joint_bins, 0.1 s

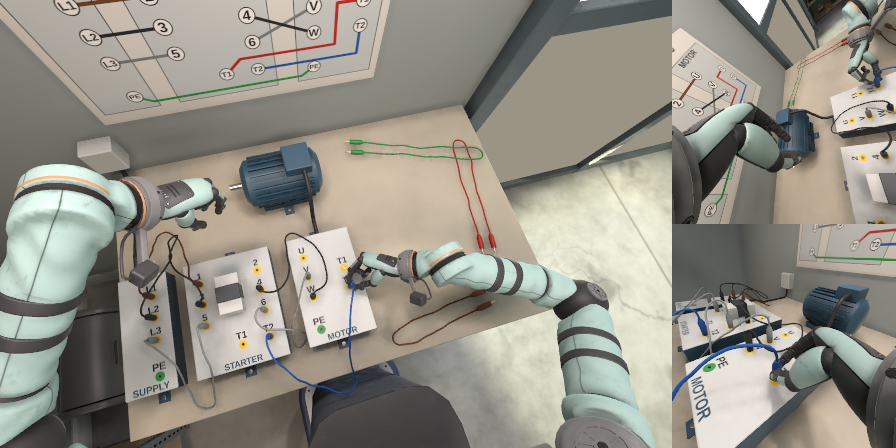R joints 46 51 -44 121 83 -54 64, 415 -20 84, -30 60 -74, 87 50 5, 0, tips 13 31 104, 14 49 105, 5 38 52. L joints 85 65 -41 87 132 -98 16, 548 199 298, 0 0 -100, -53 85 0, 10, tips 13 -23 104, 13 -55 106, 6 -37 62. Torso joints 231. Base. Camera 331 86 781, 30 -14 -94, -27 -96 6

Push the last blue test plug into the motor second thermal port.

127 128 128 128 127 129 127 0 128 128 128 128 128 128 128 128 128 128 128 128 128 128 128 128 32 128 128 128 128 128 128 128 128 128 128 128 128 128
